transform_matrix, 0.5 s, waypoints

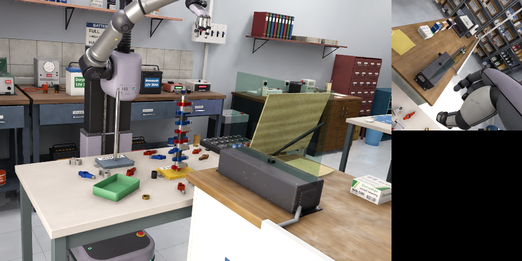R 505 107 589, 0 1 -100, 100 -1 0, 28, tips 13 11 104, 12 67 105, 5 37 63, -8 34 56. Base. Camera 1639 -750 586, -76 59 -26, 59 80 10
matrix: 0.005 1.000 0.000 0.505 1.000 -0.005 0.008 0.107 0.008 0.000 -1.000 0.589; gripper: 0.028; thumb: 0.013 0.011 0.104; index: 0.012 0.067 0.105; middle: 0.005 0.037 0.063; ring: -0.008 0.034 0.056
base: 0.000 0.000 0.000

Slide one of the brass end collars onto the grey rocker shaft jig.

matrix: 0.431 0.902 -0.027 0.551 0.820 -0.379 0.428 0.104 0.376 -0.207 -0.903 0.556; thumb: 0.013 0.011 0.105; middle: 0.005 0.037 0.062
